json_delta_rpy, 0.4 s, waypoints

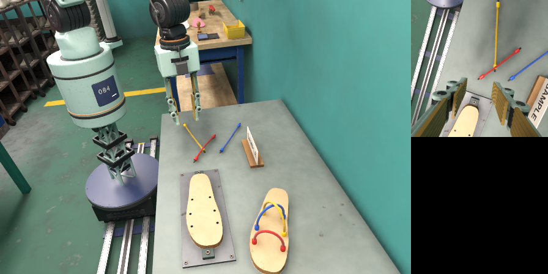R 709 -56 975, 2 -2 -100, 57 82 0, 53. Base. Camera 1294 -630 1465, -54 61 -59, 79 61 -9

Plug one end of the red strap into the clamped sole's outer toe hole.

{"arm": {"position": {"x": 9.8, "y": -0.4, "z": -46.2}, "rotation": {"roll": -0.7, "pitch": -1.4, "yaw": -16.6}, "grip": 0.12}}
